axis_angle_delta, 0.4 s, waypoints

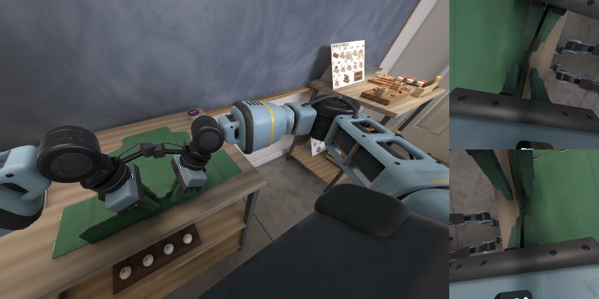R 450 -28 49, 0 56 -83, 100 -1 0, 3. L 453 26 65, 0 -27 -96, -100 1 0, 22. Base. Camera 187 -42 430, 64 -37 -68, -50 -87 0

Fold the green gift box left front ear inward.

right position: -0.6 0.0 0.0; rotation: -0.06 1.00 0.05 0.3; gripper: 0.0
left position: -2.4 5.6 3.8; rotation: 0.83 0.55 -0.09 2.6; gripper: 0.0
base: 0.0 0.0 0.0
